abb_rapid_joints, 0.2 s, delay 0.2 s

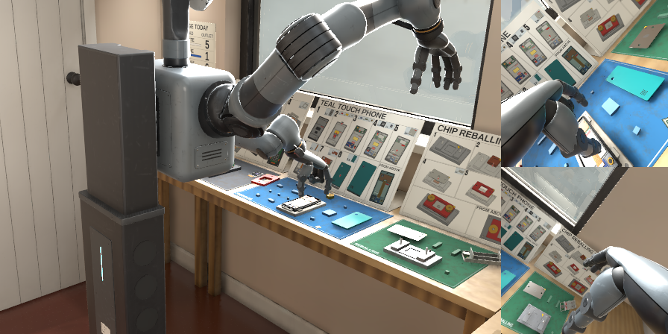R joints 51 133 -31 117 121 -62 18, 466 -421 437, 1 0 -100, 100 0 1, 96, tips 17 -13 122, 29 106 123, 6 107 125, -18 107 121. L joints 52 31 -76 115 20 -82 78, 486 -71 64, 1 1 -100, -97 26 -1, 43, tips 17 -7 124, 27 -88 125, 6 -44 75, -13 -40 67. Torso joints 641. Base. Camera -720 -1128 667, 63 70 -32, 75 -66 3
T_ROB_R: MoveAbsJ [50.6,132.6,-30.7,117.3,121.1,-61.6,17.7], vmax, fine, tool0;
T_ROB_R: g_MoveTo 96.0;
T_ROB_R: Set_thumb [16.9,-12.7,121.9];
T_ROB_R: Set_index [29.1,106.0,123.5];
T_ROB_R: Set_middle [5.6,107.0,124.6];
T_ROB_R: Set_ring [-18.0,106.8,121.1];
T_ROB_L: MoveAbsJ [51.9,31.2,-75.7,114.5,20.0,-81.8,78.3], vmax, fine, tool0;
T_ROB_L: g_MoveTo 42.6;
T_ROB_L: Set_thumb [17.0,-6.6,123.5];
T_ROB_L: Set_index [27.3,-87.8,124.9];
T_ROB_L: Set_middle [5.6,-43.8,74.8];
T_ROB_L: Set_ring [-13.1,-40.5,66.9];
Set_torso [641.2];
Set_base [0.0,0.0,0.0];

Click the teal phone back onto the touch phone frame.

T_ROB_R: MoveAbsJ [50.5,132.5,-30.5,117.0,121.2,-61.8,17.7], vmax, fine, tool0;
T_ROB_R: Set_thumb [16.8,-12.7,121.9];
T_ROB_L: MoveAbsJ [61.1,28.6,-77.2,103.5,38.3,-56.8,46.4], vmax, fine, tool0;
T_ROB_L: g_MoveTo 32.0;
T_ROB_L: Set_thumb [17.0,-13.3,123.5];
T_ROB_L: Set_index [26.7,-79.3,124.9];
T_ROB_L: Set_middle [5.6,-43.8,75.0];
T_ROB_L: Set_ring [-13.1,-39.5,66.8];
Set_torso [640.3];
Set_base [0.0,0.1,0.0];
